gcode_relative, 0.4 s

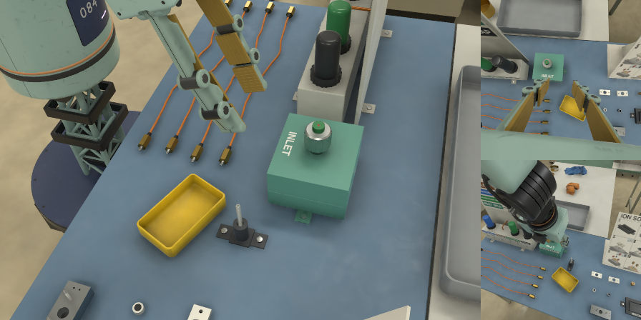R 610 -364 215, 39 1 -92, -7 -100 -4, 64. Camera 785 -800 646, -25 59 -76, 95 30 -7

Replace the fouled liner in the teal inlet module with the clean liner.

G91 G1 X26.8 Y14.9 Z-4.0 A1.7 B4.7 C-2.6 S64.0
